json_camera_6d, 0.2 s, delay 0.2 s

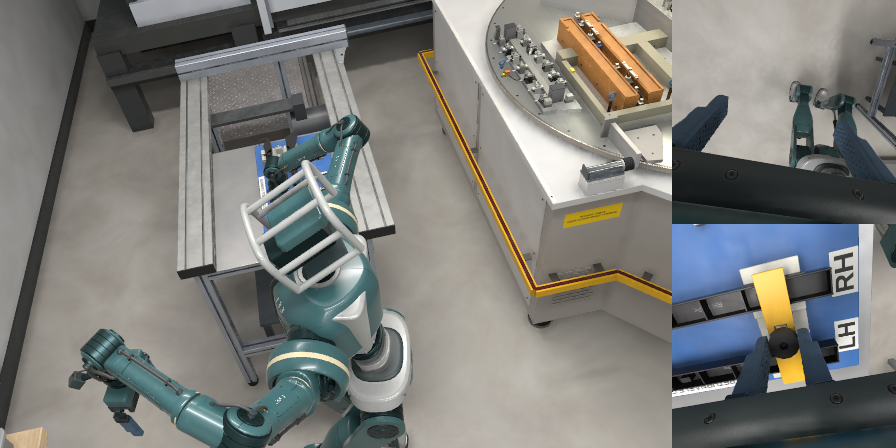R -163 -37 2090, 15 67 73, 17 71 -69, 29. L -391 366 1260, 14 67 73, 7 -74 67, 110. Base. Camera 1560, -14 -67 -73
{"right": {"position": [-0.163, -0.037, 2.090], "rotation": [0.974, -0.228, 0.007, 0.170, 0.707, -0.686], "gripper": 0.029}, "left": {"position": [-0.391, 0.366, 1.260], "rotation": [-0.989, 0.041, 0.145, 0.067, -0.742, 0.667], "gripper": 0.110}, "base": [0.000, 0.000, 0.000]}

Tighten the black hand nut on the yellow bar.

{"right": {"position": [-0.163, -0.037, 2.090], "rotation": [0.519, -0.679, 0.518, 0.842, 0.304, -0.445], "gripper": 0.044}, "left": {"position": [-0.391, 0.366, 1.260], "rotation": [-0.989, 0.041, 0.145, 0.067, -0.742, 0.667], "gripper": 0.110}, "base": [0.000, 0.000, 0.000]}
